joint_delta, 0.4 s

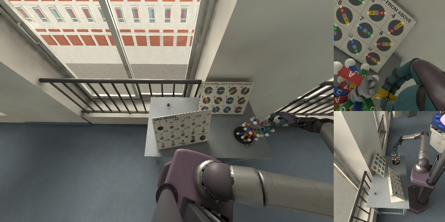R joints 79 67 56 75 -20 42 -59, 532 -355 259, 0 4 -100, 94 33 1, 10, tips 14 35 124, 23 60 125, 6 60 125, -10 43 56, -22 42 51. Torso joints 832. Base. Camera 5 175 922, 48 18 -86, 36 -93 0

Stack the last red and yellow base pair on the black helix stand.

R499511494502497488494490t500510497i499495498m499495497r500499501l501499501
